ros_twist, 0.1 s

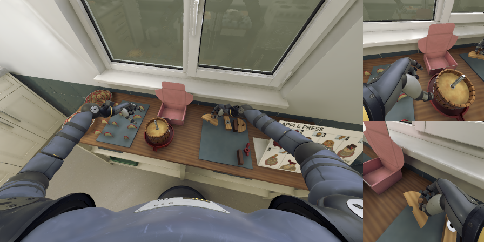R 619 -210 97, -5 50 -86, 99 10 0, 3, tips 12 34 124, 20 58 125, 7 44 68, -10 40 60, -21 39 54. L 545 262 187, -9 -60 -79, -99 12 3, 51, tips 15 -1 125, 15 -92 125, 6 -43 75, -10 -40 66, -22 -39 59. Base. Camera 122 0 753, 57 1 -82, 1 -100 0

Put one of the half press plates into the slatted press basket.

right_twist: {linear: {x: -0.068, y: 0.125, z: 0.236}, angular: {x: 0.03, y: 0.05, z: -0.19}}
right_gripper: {position: 0.000}
right_thumb: {thumb_x: 0.019, thumb_y: 0.001, thumb_z: -0.005}
right_index: {index_x: 0.000, index_y: 0.000, index_z: 0.000}
right_middle: {middle_x: 0.000, middle_y: 0.001, middle_z: -0.018}
right_ring: {ring_x: 0.000, ring_y: 0.009, ring_z: -0.016}
right_little: {little_x: -0.004, little_y: 0.010, little_z: -0.012}
left_twist: {linear: {x: 0.000, y: 0.000, z: 0.000}, angular: {x: 0.00, y: 0.00, z: 0.00}}
left_gripper: {position: 0.052}
left_thumb: {thumb_x: 0.000, thumb_y: 0.000, thumb_z: 0.000}
left_index: {index_x: 0.000, index_y: 0.000, index_z: 0.000}
left_middle: {middle_x: 0.000, middle_y: 0.000, middle_z: 0.000}
left_ring: {ring_x: 0.000, ring_y: 0.000, ring_z: 0.000}
left_little: {little_x: 0.000, little_y: 0.000, little_z: 0.000}
cmd_vel: {linear: {x: 0.000, y: 0.000}, angular: {z: 0.00}}
